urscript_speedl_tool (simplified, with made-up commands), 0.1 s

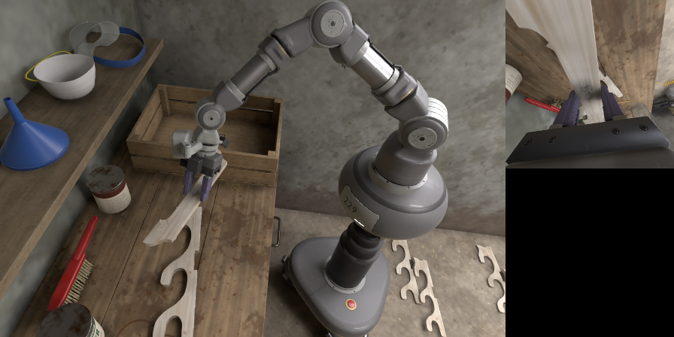R -115 702 559, -17 91 -38, 91 0 -41, 40. Camera 1690, 4 73 68, 100 -5 0

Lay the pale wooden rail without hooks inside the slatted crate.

speedl(in_tool([0.035, -0.016, -0.017, 0.10, -0.07, 0.15]), a=5)
rq_move(254)
